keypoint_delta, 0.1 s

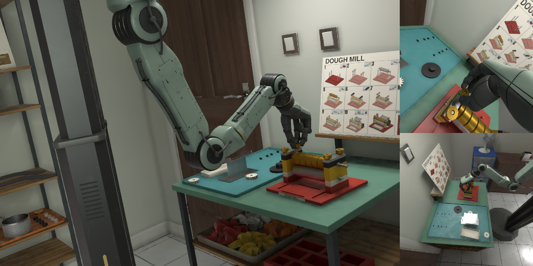R 286 392 1514, -1 100 0, 70 1 72, 17, tips 20 38 148, 30 75 149, 8 74 149, -13 48 73. Base. Camera 1300, -3 20 98, 99 16 0

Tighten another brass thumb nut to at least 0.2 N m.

R499500501508500517496499484t503529489i498485495m500486493r500501497 B500500500
